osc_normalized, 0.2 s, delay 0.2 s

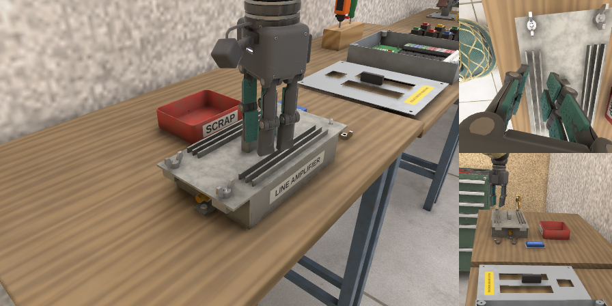R 643 -144 118, 0 -1 -100, 83 -56 0, 30. Camera 466 253 352, 44 -73 -52, -86 -51 -1

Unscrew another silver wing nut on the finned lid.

[0.032, 0.154, -0.002, -0.002, -0.002, 0.179, 0.46]
